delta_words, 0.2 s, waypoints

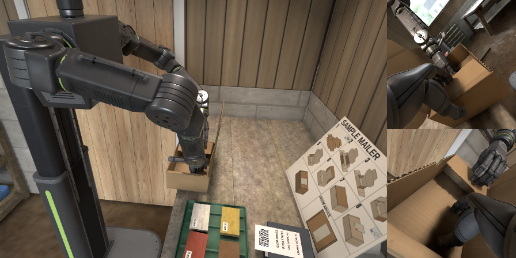R 16 606 728, 1 100 0, 19 0 98, 59, tips 13 3 104, 16 74 105, 3 76 105, -11 77 102, -23 78 91. L 27 549 866, 3 97 -25, 8 25 96, 62, tips 13 -2 105, 18 -77 105, 4 -77 105, -10 -77 102, -23 -78 90. Base. Camera 1440, 1 48 88, 100 -2 0

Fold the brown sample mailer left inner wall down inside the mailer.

R left 1 down 8 near 2 tipaway 0 open 1t500499500i501502500m500501500r499500500l500501499 L left 5 down 8 near 4 tipaway 4 close 10t500496500i500506500m500505500r500504500l500507501 B500501500
